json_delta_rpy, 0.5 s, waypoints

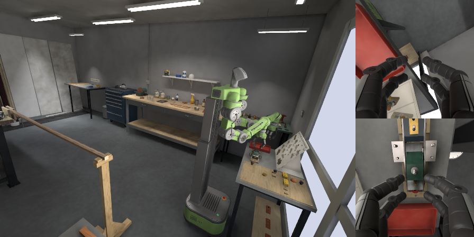R 338 167 94, 0 0 -100, -100 0 0, 34, tips 19 -25 148, 18 25 148, -18 25 148, -18 -25 148. L 442 476 97, 0 0 -100, 54 84 0, 26, tips 18 21 146, 18 -21 147, -18 -21 147, -18 21 147. Base. Camera 278 -1432 766, -44 84 -32, 87 49 8

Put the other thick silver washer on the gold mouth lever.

{"right": {"position": {"x": -0.2, "y": -0.3, "z": -0.3}, "rotation": {"roll": 0.3, "pitch": 0.0, "yaw": 0.1}, "grip": 1.00, "thumb": {"thumb_x": 0.1, "thumb_y": -50.3, "thumb_z": -1.9}, "index": {"index_x": 0.0, "index_y": 48.6, "index_z": -1.7}, "middle": {"middle_x": 0.0, "middle_y": 49.3, "middle_z": -1.6}, "ring": {"ring_x": 0.0, "ring_y": -49.1, "ring_z": -1.9}}, "left": {"position": {"x": -0.5, "y": 0.1, "z": -0.8}, "thumb": {"thumb_x": 0.0, "thumb_y": 0.1, "thumb_z": 0.0}, "index": {"index_x": 0.0, "index_y": -0.3, "index_z": 0.1}, "middle": {"middle_x": 0.0, "middle_y": -0.3, "middle_z": 0.1}, "ring": {"ring_x": 0.0, "ring_y": 0.3, "ring_z": 0.1}}, "base": {"forward": 0.3, "left": 0.0, "turn_left": 0.0}}
